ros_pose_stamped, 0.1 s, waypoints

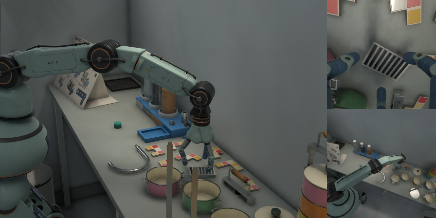R 529 -433 50, 0 0 -100, 93 -37 0, 80, tips 0 -48 146, 42 24 147, -42 24 147. Base. Camera -85 -1532 777, 37 85 -39, 92 -39 1
pose: {position: {x: 0.5289, y: -0.4333, z: 0.0496}, orientation: {x: -0.827, y: -0.562, z: 0.000, w: 0.000}}
gripper: {position: 0.0805}
thumb: {thumb_x: 0.0000, thumb_y: -0.0481, thumb_z: 0.1464}
index: {index_x: 0.0415, index_y: 0.0242, index_z: 0.1465}
middle: {middle_x: -0.0421, middle_y: 0.0242, middle_z: 0.1467}
base: {forward: 0.0000, left: 0.0000, turn_left: 0.000}

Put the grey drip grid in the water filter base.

pose: {position: {x: 0.5282, y: -0.4328, z: 0.0252}, orientation: {x: -0.827, y: -0.562, z: -0.001, w: -0.001}}
gripper: {position: 0.0724}
thumb: {thumb_x: 0.0000, thumb_y: -0.0433, thumb_z: 0.1464}
index: {index_x: 0.0377, index_y: 0.0217, index_z: 0.1465}
middle: {middle_x: -0.0382, middle_y: 0.0218, middle_z: 0.1468}
base: {forward: 0.0000, left: -0.0006, turn_left: 0.000}
